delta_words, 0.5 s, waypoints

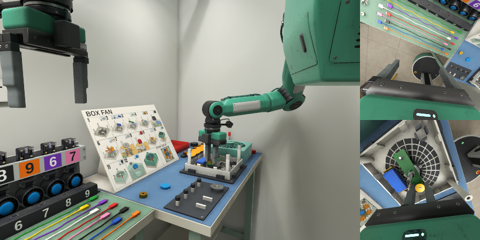R 132 281 878, 0 100 -1, 66 0 -75, 24. L -204 14 359, 0 100 0, 30 0 96, 110. Base. Camera 336, 0 13 99, 100 -1 0

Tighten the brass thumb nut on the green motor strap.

R right 0 cw 12 open 15 L right 0 B500500500
